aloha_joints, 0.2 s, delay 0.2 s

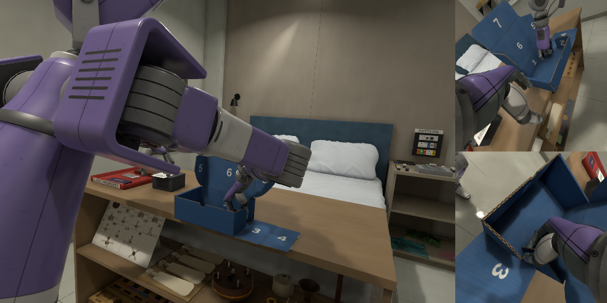R joints 94 29 -80 74 76 -67 -53, 578 -111 830, 20 -37 -91, -1 92 -38, 0, tips 18 37 124, 21 54 121, 5 49 116, -13 107 120. L joints 136 68 -121 123 79 -41 17, 458 193 959, -2 1 -100, -76 65 2, 71, tips 15 -9 124, 21 -93 126, 4 -98 125, -12 -84 122. Torso joints 429. Base. Camera -211 -473 1192, 86 48 -15, 49 -87 6
[2.375, 1.194, -2.108, 2.143, 1.385, -0.720, 0.302, 0.74, 0.015, -0.009, 0.124, 0.021, -0.093, 0.126, 0.004, -0.098, 0.125, -0.012, -0.084, 0.122, 1.641, 0.499, -1.401, 1.295, 1.333, -1.163, -0.917, 0.00, 0.018, 0.037, 0.124, 0.021, 0.054, 0.121, 0.005, 0.049, 0.116, -0.013, 0.107, 0.120, 0.429, 0.000, 0.000, 0.000]

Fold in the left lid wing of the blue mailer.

[2.404, 0.977, -2.096, 2.102, 1.398, -0.777, 0.462, 0.65, 0.015, -0.013, 0.124, 0.021, -0.088, 0.125, 0.004, -0.094, 0.125, -0.012, -0.087, 0.122, 1.706, 0.514, -1.383, 1.345, 1.350, -1.258, -0.868, 0.22, 0.016, 0.023, 0.124, 0.021, 0.068, 0.124, 0.005, 0.064, 0.122, -0.014, 0.109, 0.120, 0.424, 0.000, 0.000, 0.000]
